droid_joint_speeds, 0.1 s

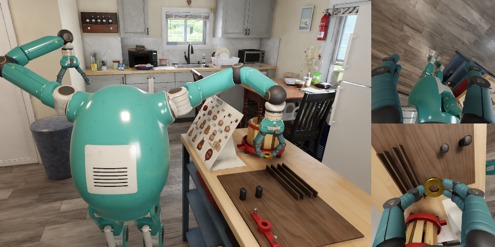R joints 108 81 93 114 74 83 -78, -111 -587 159, 0 0 -100, 5 100 0, 33, tips 0 -24 144, 12 26 146, -12 27 146. L joints 124 98 -73 115 -55 110 0, 323 323 339, 0 0 -100, 64 -77 0, 126, tips 0 75 145, 12 -74 147, -12 -74 147. Torso joints 467. Base. Camera -942 -246 605, 93 -2 -36, -2 -100 1

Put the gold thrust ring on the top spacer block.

[0.03, -0.57, -0.06, -0.04, -0.06, 0.21, 0.57, 0.85, 0.000, 0.000, 0.000, 0.000, 0.000, 0.000, 0.000, 0.000, 0.000, 0.00, 0.00, 0.00, 0.00, 0.00, 0.00, 0.01, 0.00, 0.000, 0.000, 0.000, 0.000, 0.000, 0.000, 0.000, 0.000, 0.000, 0.000, 0.000, 0.000, 0.00]
